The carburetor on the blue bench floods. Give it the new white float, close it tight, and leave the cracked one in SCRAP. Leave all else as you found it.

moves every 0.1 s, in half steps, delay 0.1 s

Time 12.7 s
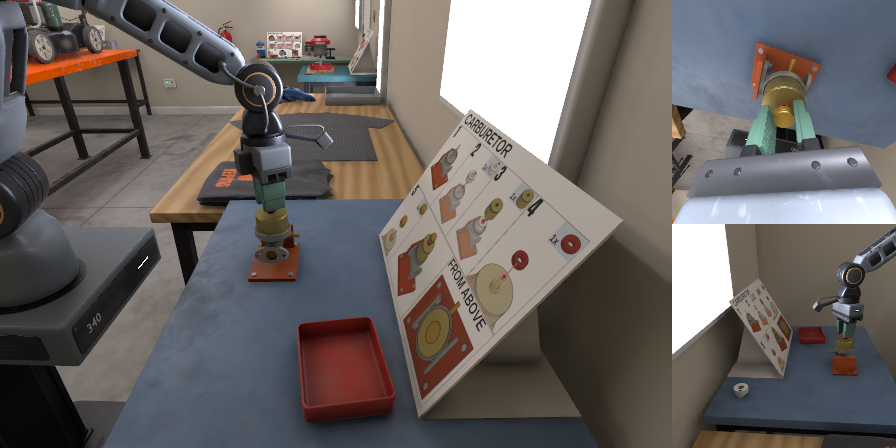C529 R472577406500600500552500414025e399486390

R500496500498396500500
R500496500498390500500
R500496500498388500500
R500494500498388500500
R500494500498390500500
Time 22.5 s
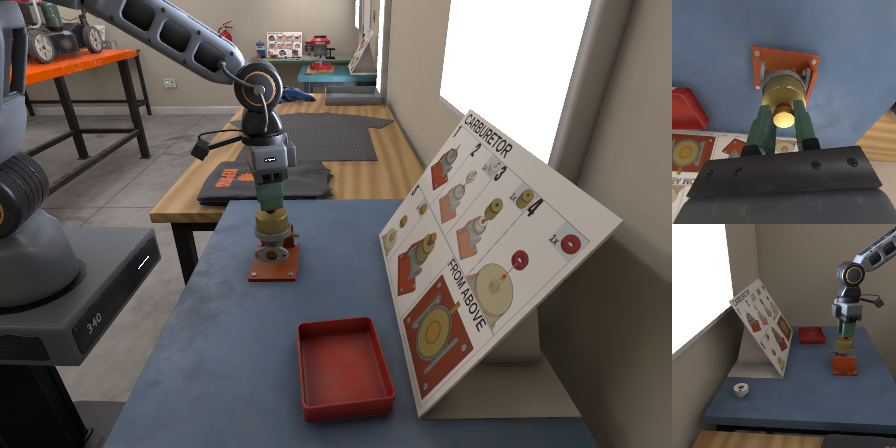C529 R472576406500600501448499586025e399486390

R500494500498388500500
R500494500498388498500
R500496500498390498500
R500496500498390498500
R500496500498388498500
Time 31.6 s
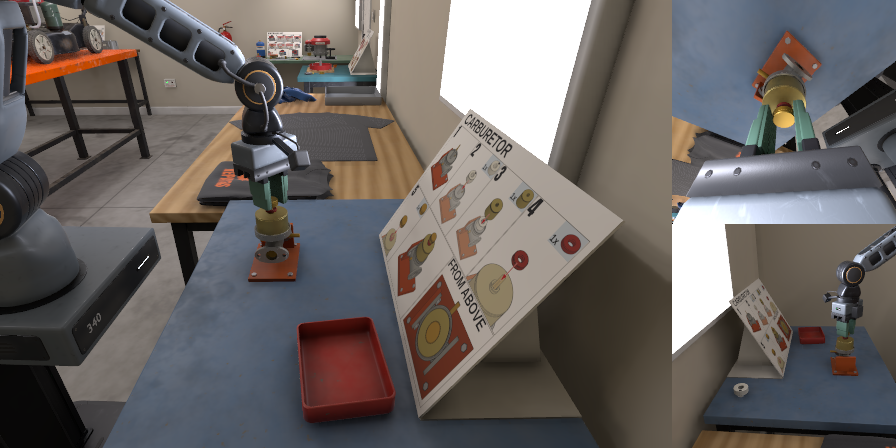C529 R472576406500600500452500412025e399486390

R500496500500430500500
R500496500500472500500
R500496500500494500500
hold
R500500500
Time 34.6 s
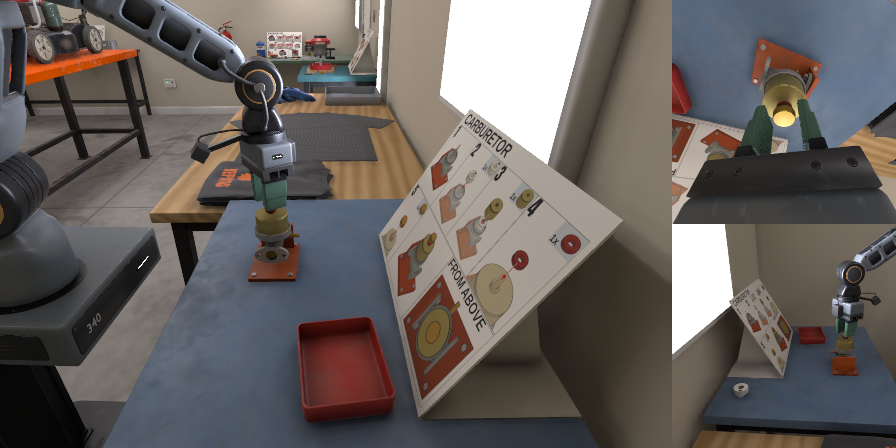C529 R472576406500600500464500593034e399486390

R500500500500610500500
R500500500502612500500
R500500500502612498500
R500500500500612498500
R500500500500610500500
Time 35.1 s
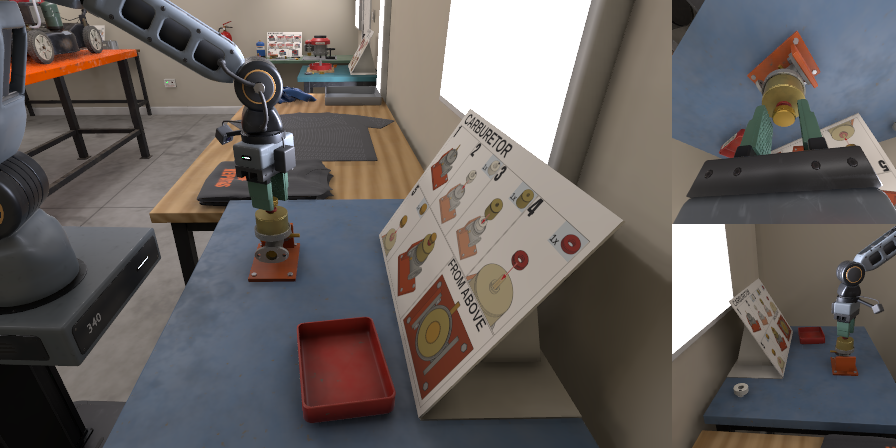C529 R472576406500600500561500579034e399486390

R500500500502610500500
R500500498502610500500
R500500500502612500500
R500502500502612500500
R500500500502610500500
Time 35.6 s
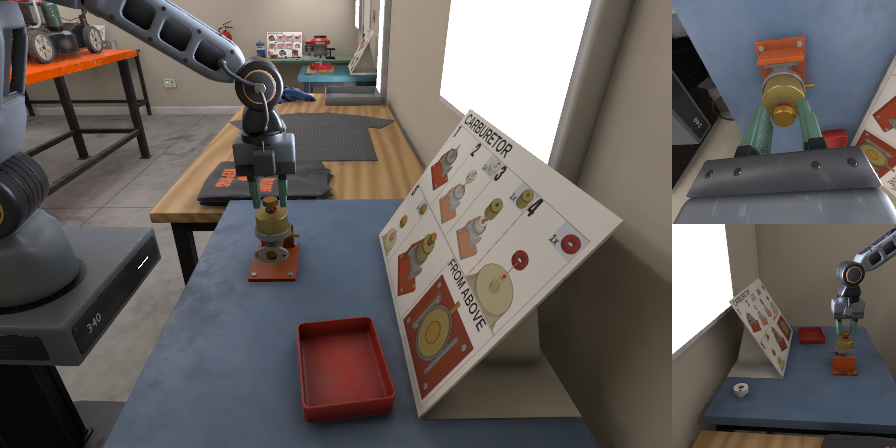C529 R472576406500600500600500490034e399486390

R500500500500610500500
R500500500500612500500
R500500500500610498500
R500500500500578498500
R500500500500536500500
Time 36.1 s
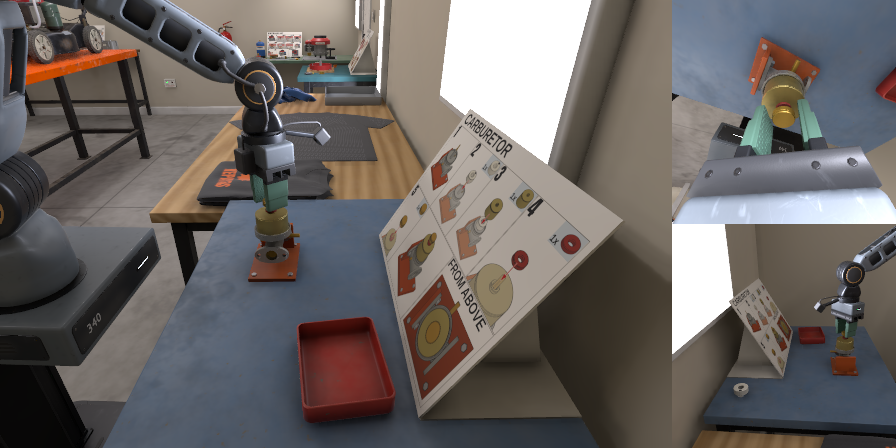C529 R472576406500600500552499414034e399486390

hold
R500500500500500500466
hold
hold
hold
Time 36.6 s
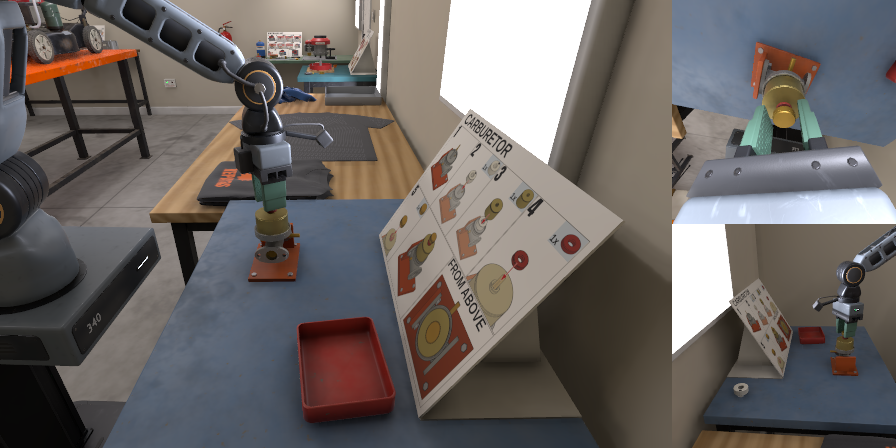C529 R472576406500600500548500413026e399486390

hold
hold
R500500500500498500500
R500498500500468500500
R500498500500424500500
R500496500500396500500
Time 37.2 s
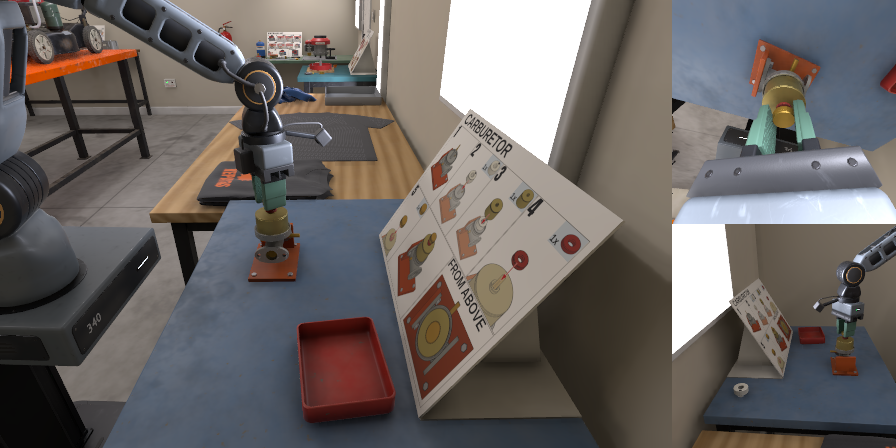C529 R472576406500600500569500428025e399486390

R500496500498390500500
R500494500498390500500
R500494500498388500500
R500494500498388500500
R500494500498390500500
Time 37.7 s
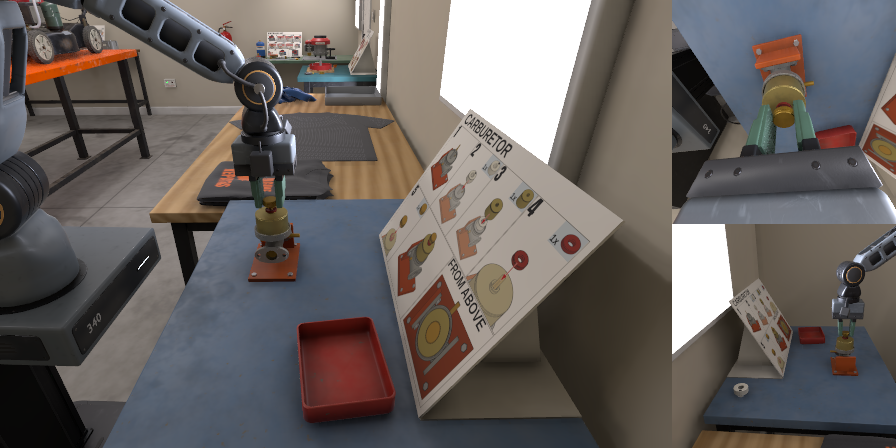C529 R472576406500600500598500521025e399486390

R500494500498390500500
R500494500498388500500
R500494500498388500500
R500494500498388500500
R500494500498388500500
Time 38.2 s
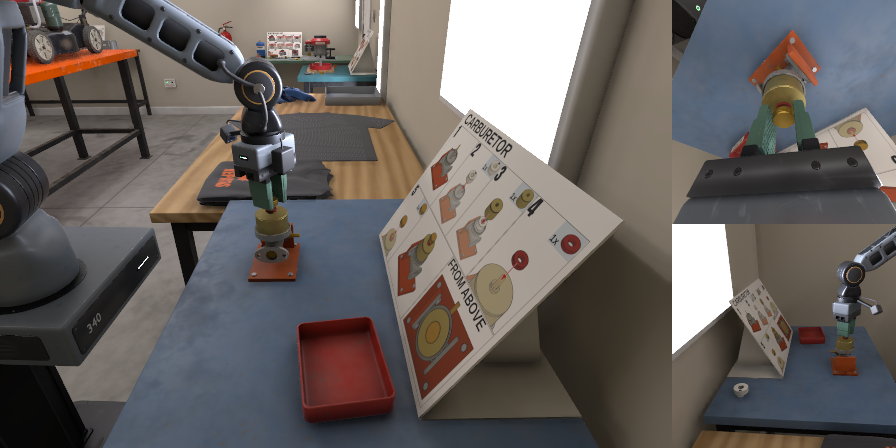C529 R472576406500600500534500594025e399486390

R500494500498390500500
R500494500498390500500
R500494500498388500500
R500494500498388500500
R500494500498390500500
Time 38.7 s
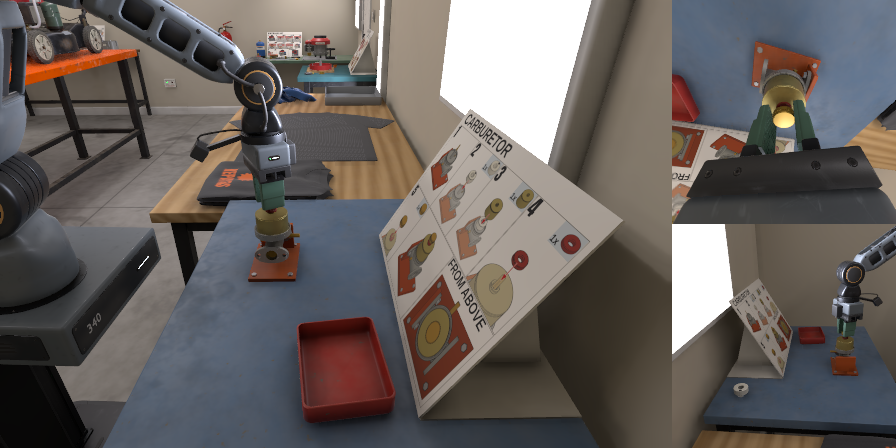C529 R472576406500600501438499578025e399486390

R500494500496390500500
R500494500498388498500
R500494500498388498500
R500494500498388498500
R500494500498388498500
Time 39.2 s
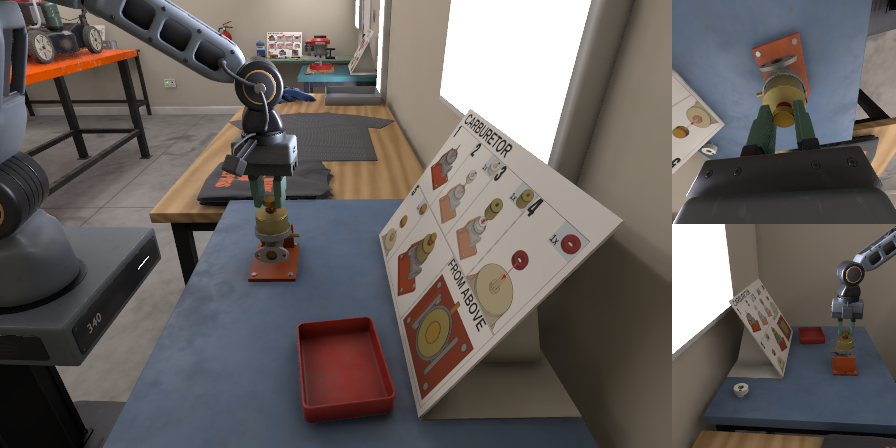C529 R472576406500600500401500488025e399486390

R500494500498390500500
R500496500498390500500
R500500500500388500500
R500502500500388500500
R498500500498390500500
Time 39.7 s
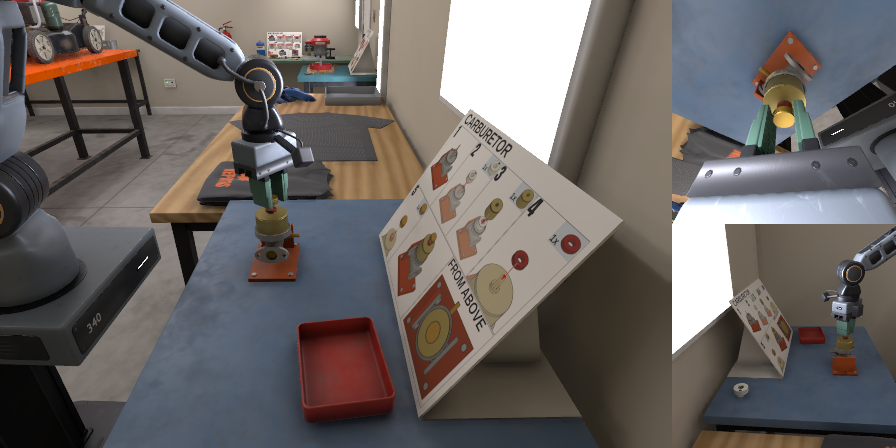C529 R472575406500600500458500409025e399486390

R498500500498422500500
R500500500500466500500
hold
hold
R500494500500500500500
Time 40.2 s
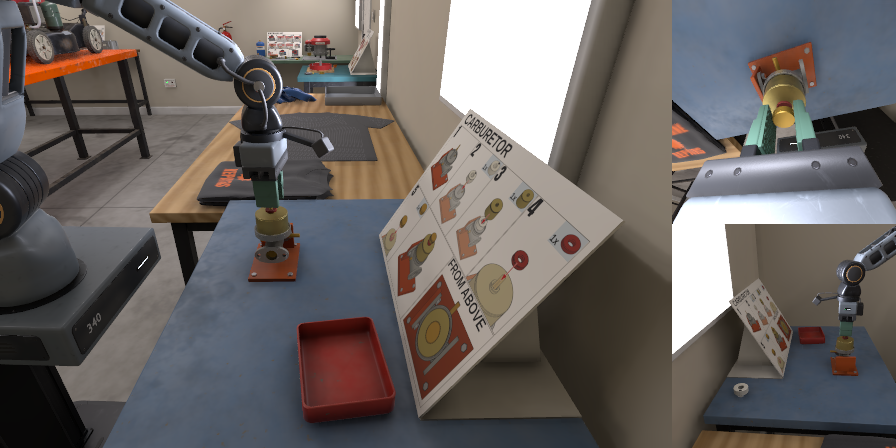C529 R472575406500600500491500400025e398485390

R500488500
R500476500
R500470504500498500500
R497478518500494502500
R496496534500490502500
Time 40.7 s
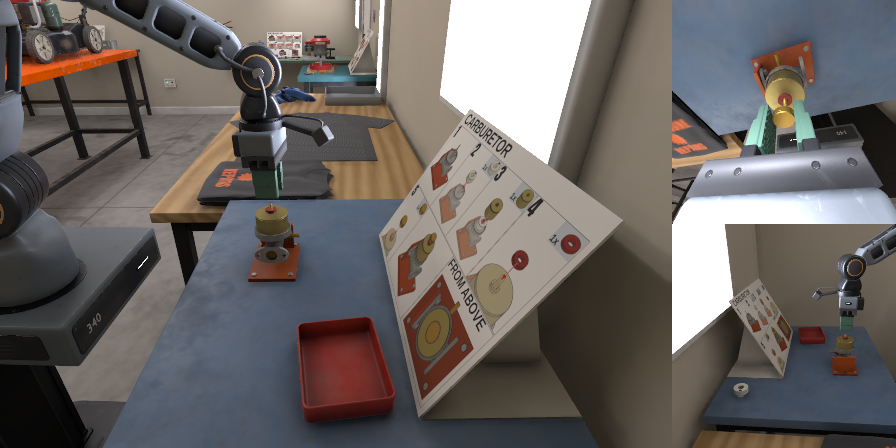C529 R472570407500600500494500400025e396485390

R494526554500486500500
R491550568500482500500
R489568577500482500500
R490576582502482500500
R491580580502482500500
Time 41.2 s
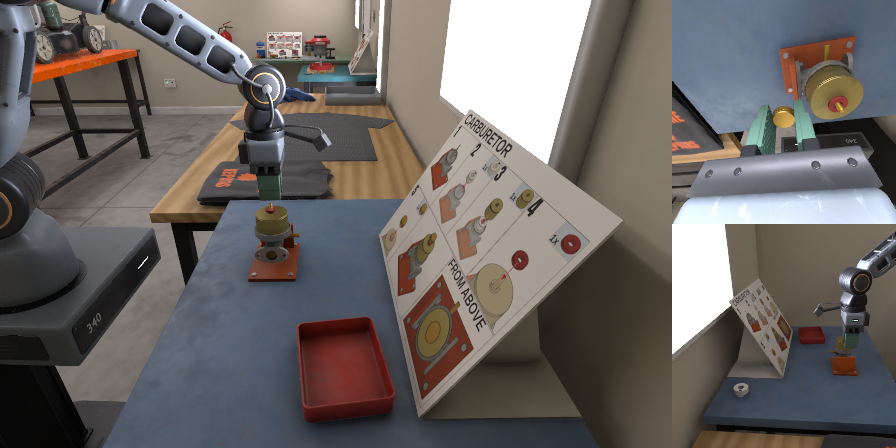C529 R469583425500600500509500400025e403488397

R491580572500482500500
R492578556500484498500
R495572538502488498500
R499558520502492500500
R499542508
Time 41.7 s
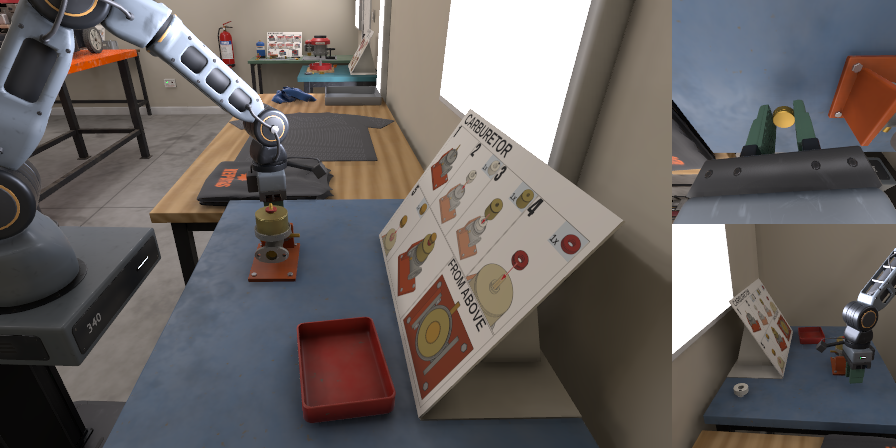C529 R468602438500600500521500402025e413495407

R500524502
R500512500
hold
hold
R500500500
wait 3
R500500500500500500511
hold
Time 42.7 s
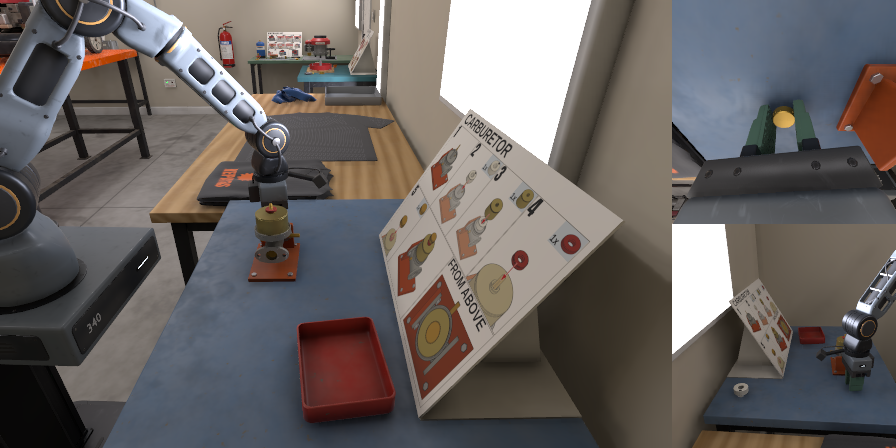C529 R468605438500600500521500402025e414497408

hold
hold
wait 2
R500498500
R500490498
R500476498498500498540
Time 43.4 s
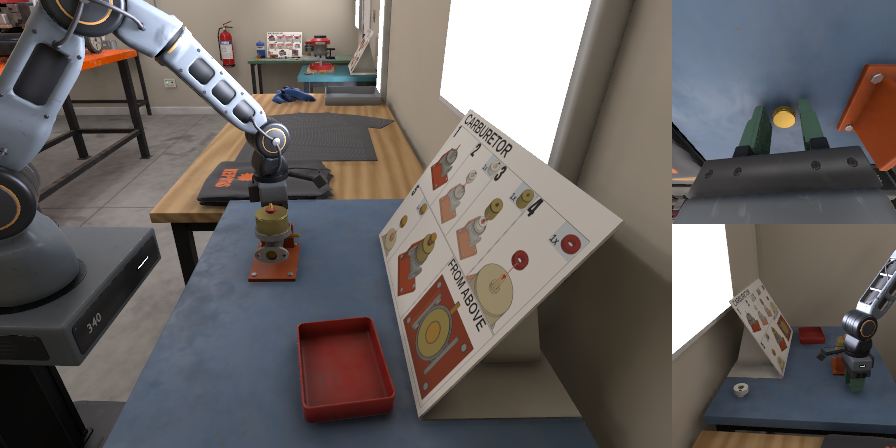C529 R468605438500600500521500402036e414496407

R502460498497500492540
R502446498495500486540
R502436498494504478540
R504432498492506471537
R504434496492506467500
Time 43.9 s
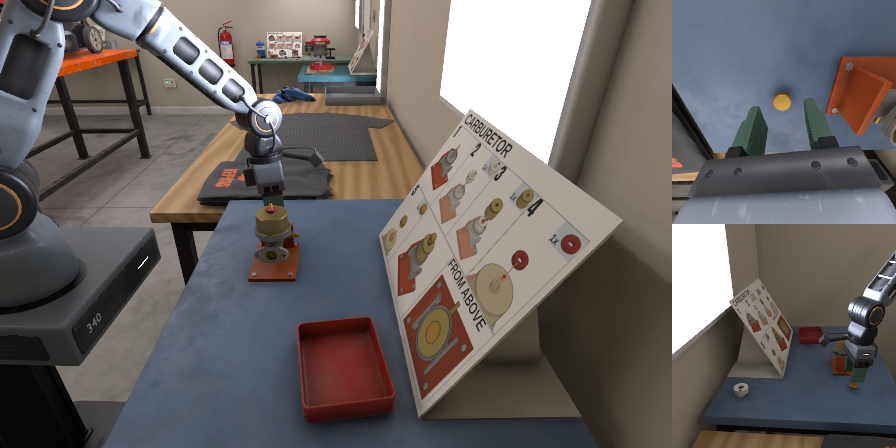C529 R468592438513599496519493402057e404490404

R503442488494506468500
R498452478496508468500
R492460465496510472500
R487468455496512474500
R484474447498512474500
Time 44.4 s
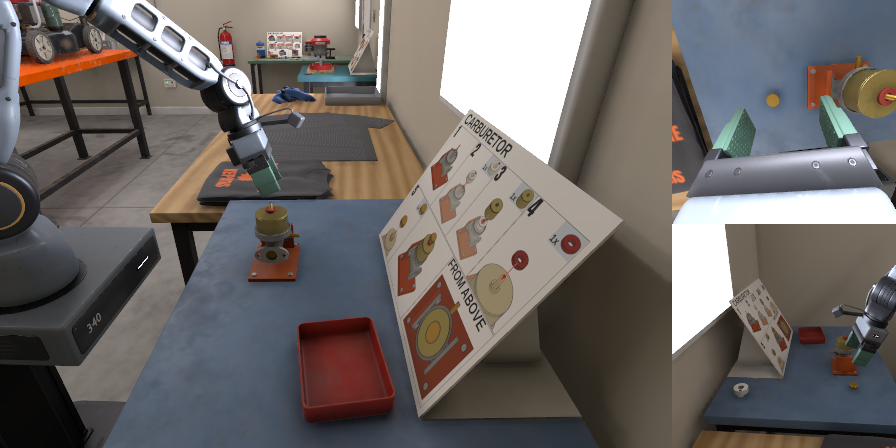C529 R468579432540591489509484402080e390484396

R484478445500512474500
R488478443502512476500
R498476446504514476500
R510474449506516474500
R523474451508516474500
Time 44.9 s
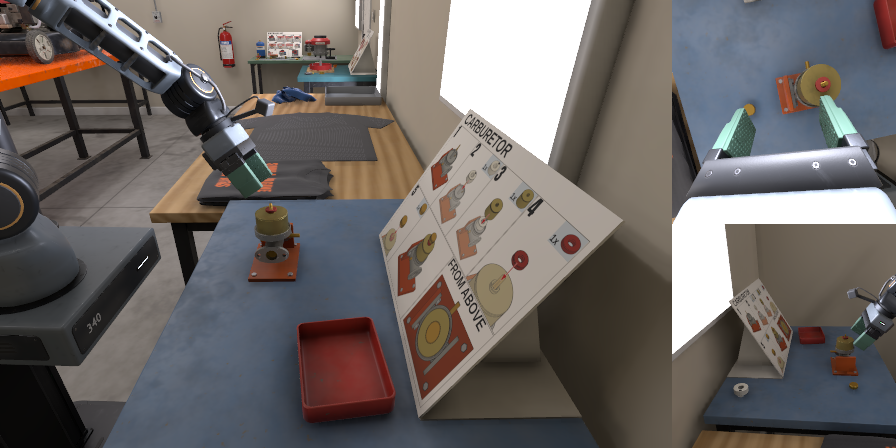C529 R466572418558580485494486401080e379482388

R531476454510516475500
R535480458510514477500
R533486464509512481500
R526498474507510486500
R515510483505506492500
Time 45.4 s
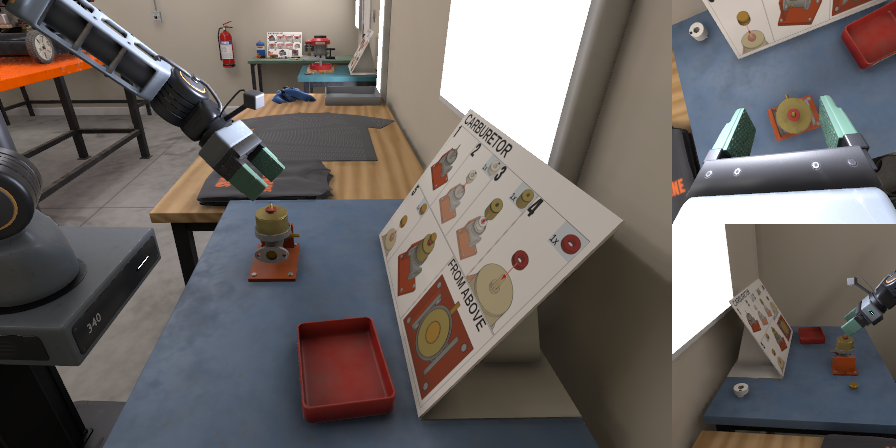C529 R474568407571568483479497402080e378481387

R507514492504502496500
R502512498
R500506500
hold
hold
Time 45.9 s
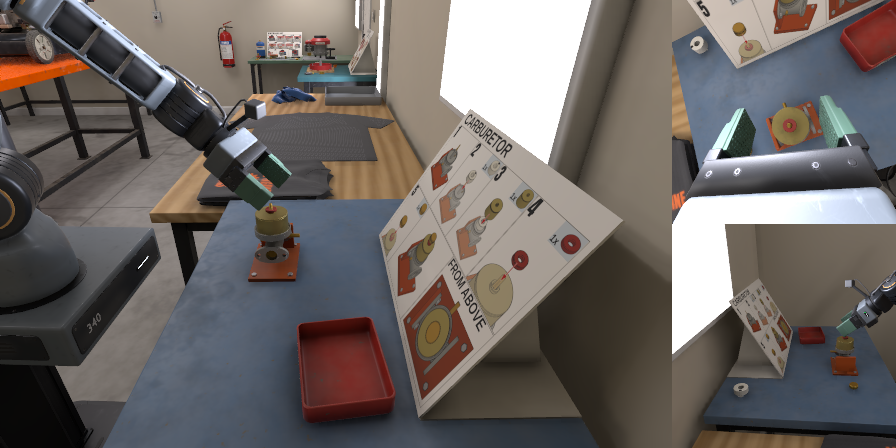C529 R475570405573567484478500403080e380482387

R500506498500500500494
R500516498
R500530498
R500540498
R500542498
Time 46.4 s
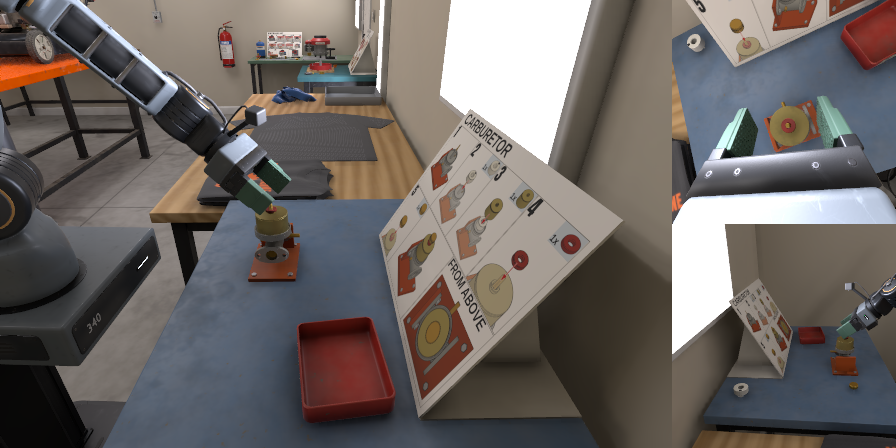C529 R475575405573567484478500403074e384482389

R500538500
R500526500
R500514500
hold
R500502500
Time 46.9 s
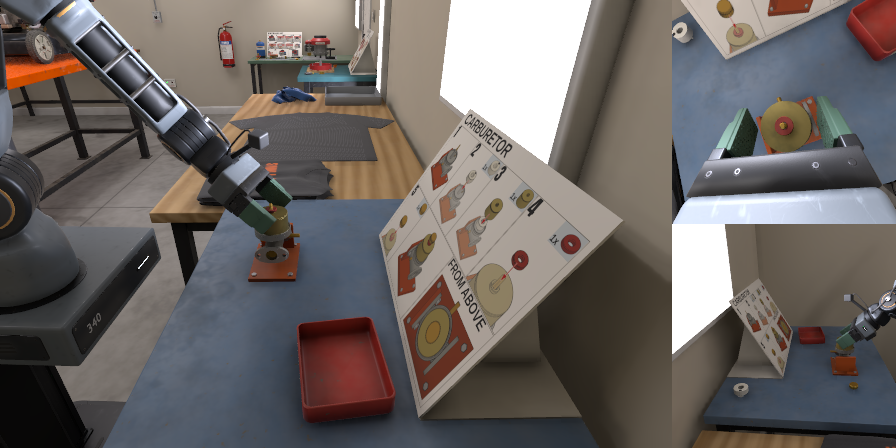C529 R475582405573567483478500403074e389483391

hold
R500500500500500502495
hold
R500500500500500500500
hold
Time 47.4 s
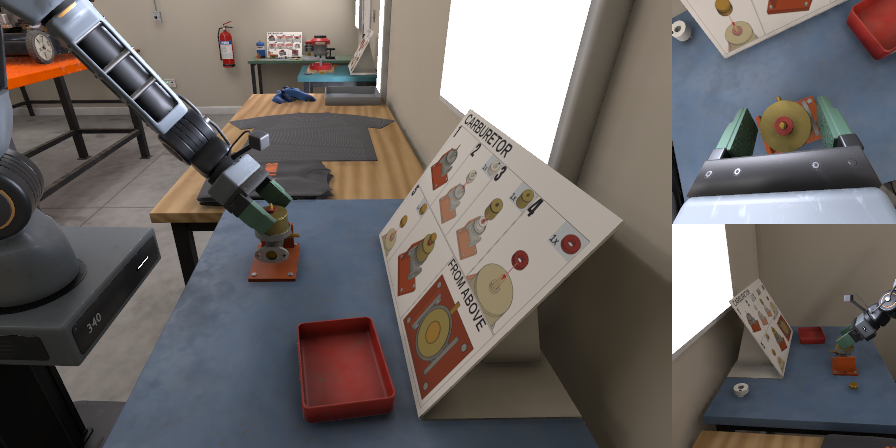C529 R475582405572567483478500403070e389483391

R500500500500500500495
hold
R500498498500500500495
hold
R500500500500500500495
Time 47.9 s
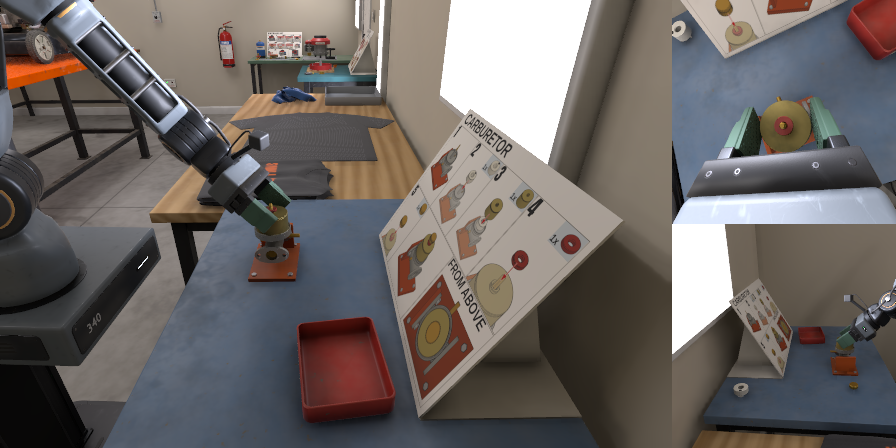C529 R475582405572567483478500403059e389483391

hold
R500500500500500500495
hold
R500500500500500500495
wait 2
R500498500500500500504
R500492500
R500482500
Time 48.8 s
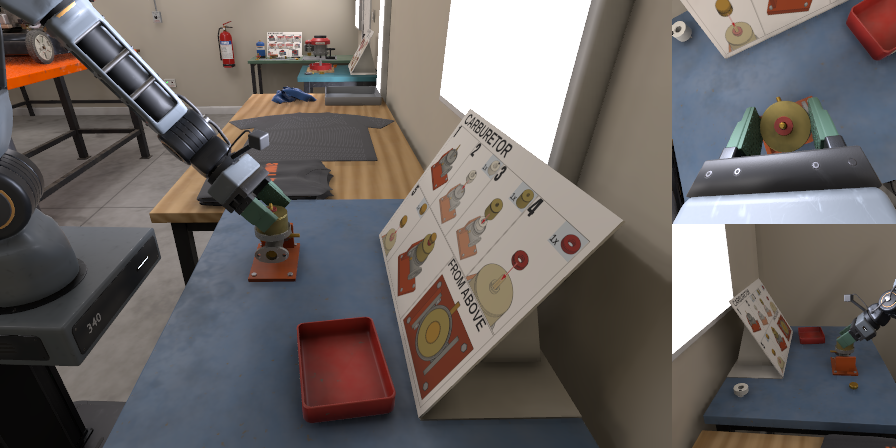C529 R475581405572567483478500403056e388483391

R500474500
R500468500
R500462500
R500460500
R500460500
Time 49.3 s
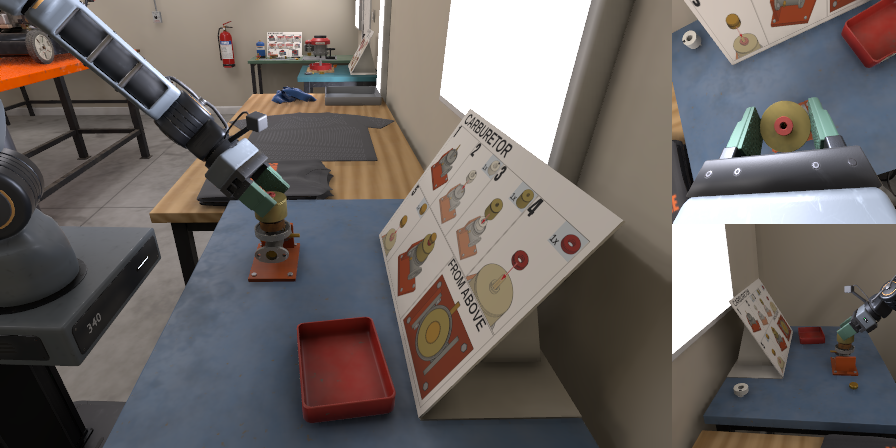C529 R475573405572567484478500403056e381482388

R500460500
R502460500
R504466504500498500500
R509478509
R519498519500496500500
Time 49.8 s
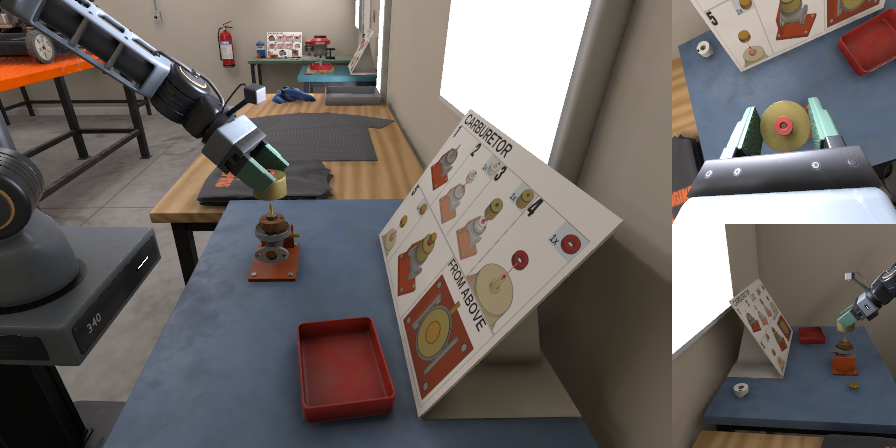C529 R476564406572567484479500402056e376481386

R528518530500494500500
R537536541500492500500
R543548549500492500500
R548556555500492498500
R552558558500492498500
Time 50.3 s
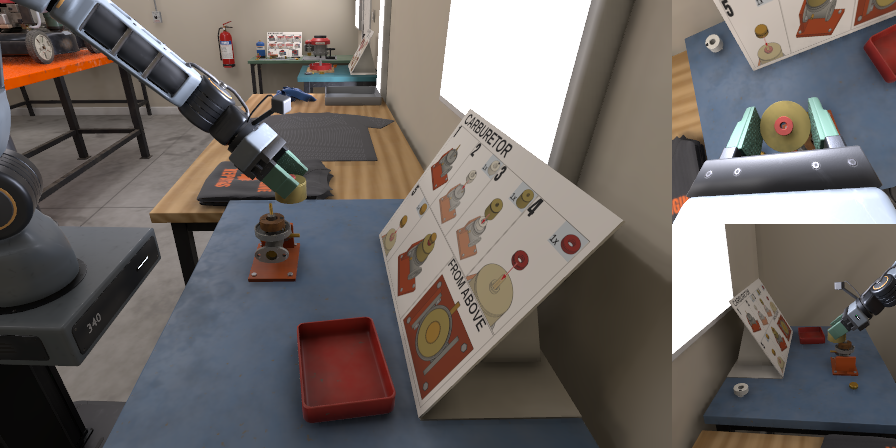C529 R486573417573567488485500401056e392484394

R552562562500492500500
R552562562500490500500
R548562555500490500500
R539560543502492500500
R526556528502494498500
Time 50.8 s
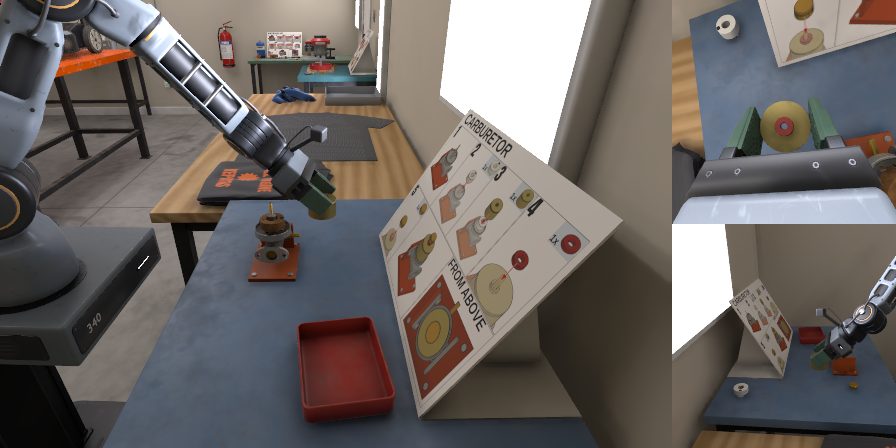C529 R499590431573568494492499400056e411494406

R513552517
R505542508500498500500
R502532502500498500500
R500520498
R498510498
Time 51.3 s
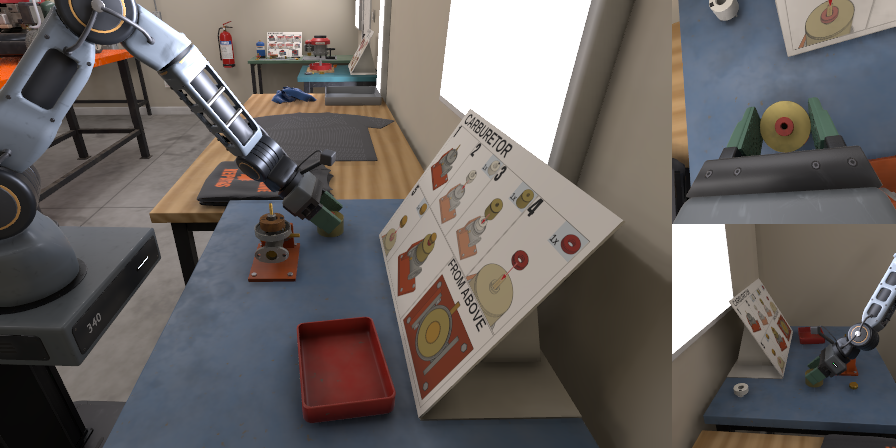C529 R501600433574567496494500400056e418500409

R498504500
hold
hold
R500502500500500500518
hold
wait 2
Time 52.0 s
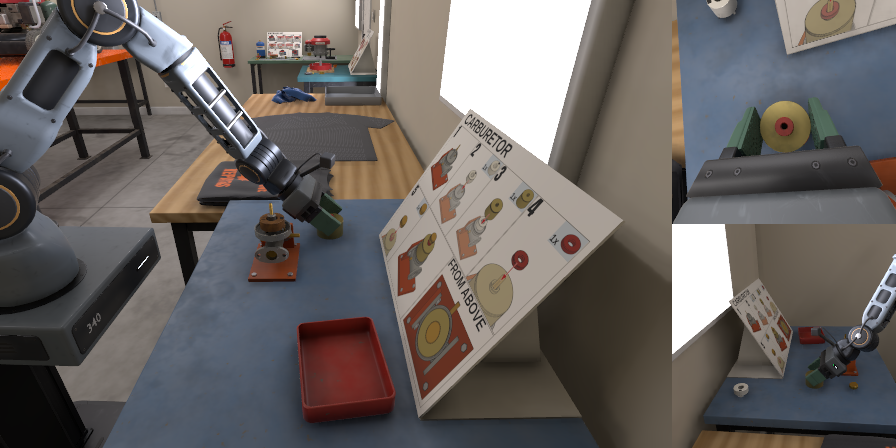C529 R500601433574567496494500400064e418500410

hold
hold
R500498500
R500488500
R500476500
R500454500
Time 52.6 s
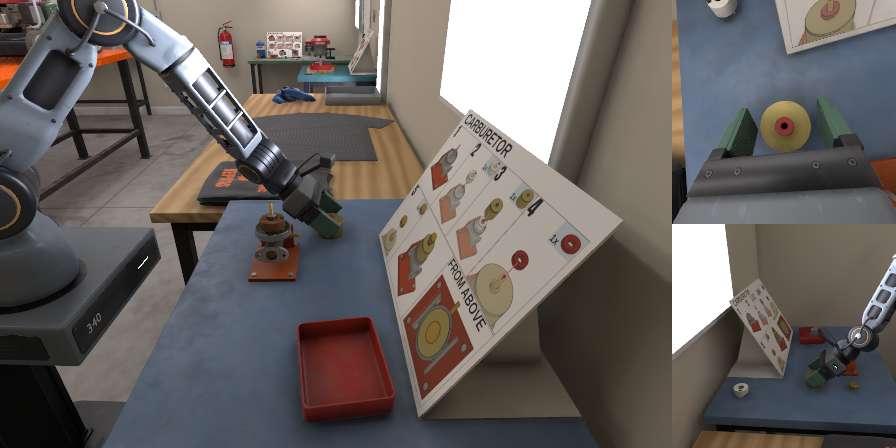C529 R500599433574567496494500400074e417499409

R500432498500502500495
R498412496500504500500
R493404491500506500500
R480412477500508500500
R465430459500508500495
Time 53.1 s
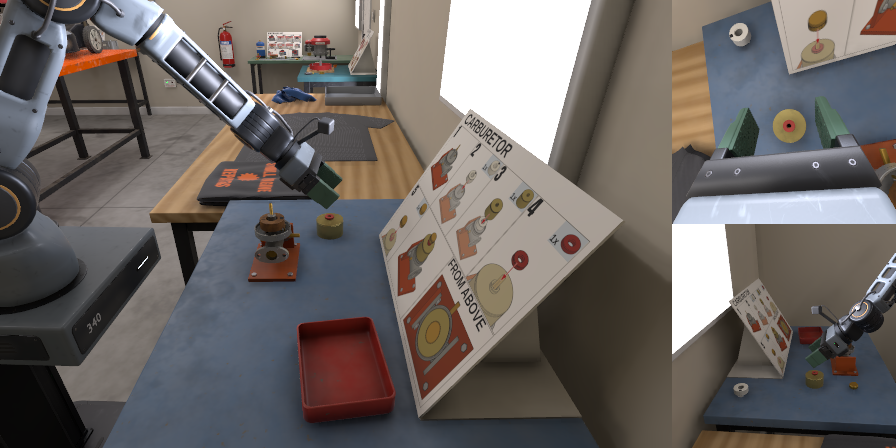C529 R499579432574567493491500400069e404490402

R448450440500508500500
R435466427500510502500
R429476419500510502500
R429484419498510500500
R441496430498510500500
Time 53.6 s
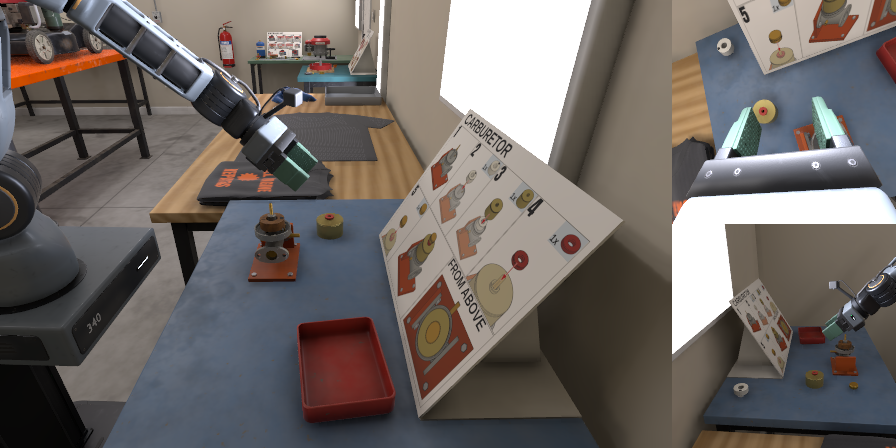C529 R484568415573567488483500401064e385482390

R454508447500508500497
R472516468500506500500
R487516485500504500497
R496510496
R500504498
